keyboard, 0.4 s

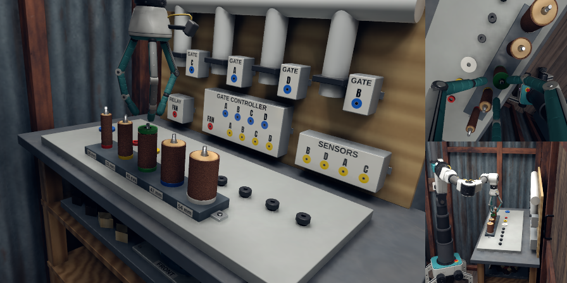R -117 178 681, 0 100 1, -69 1 -73, 43, tips 0 -26 199, 25 15 199, -25 15 199. Base. Camera 1196, 2 32 95, 100 -7 0

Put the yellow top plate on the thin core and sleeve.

> a6 f42 w71 z9 thumb 0 -3 0 index 2 1 0 middle -2 0 0
